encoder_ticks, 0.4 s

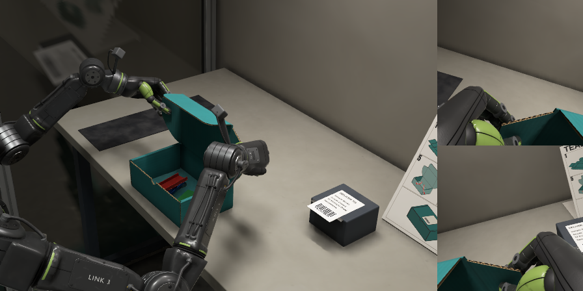R joints 56 29 -25 89 50 -66 67, 657 -146 175, 26 77 -58, 94 -33 -1, 0, tips 15 37 124, 22 50 126, 4 52 124, -13 52 122, -28 49 109. L joints 54 28 -21 87 51 -67 62, 660 155 173, 26 -77 -58, -95 -32 0, 0, tips 15 -38 124, 21 -52 124, 4 -52 125, -13 -52 122, -27 -50 109. Torso joints 294. Base. Camera -189 -1136 960, 53 68 -50, 79 -62 1
2682,2377,1760,3055,2621,1297,2805,0,15,37,124,22,50,126,4,52,124,-13,52,122,-28,49,109,2665,2361,1806,3040,2625,1290,2749,0,15,-38,124,21,-52,124,4,-52,125,-13,-52,122,-27,-50,109,294,0,0,2048

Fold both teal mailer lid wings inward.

2652,2343,1725,3187,2352,1192,3078,0,16,51,119,20,40,122,4,50,123,-12,48,121,-28,49,109,2628,2331,1775,3176,2363,1201,3020,0,16,-52,119,20,-49,123,4,-47,123,-12,-46,119,-27,-50,109,294,0,0,2048
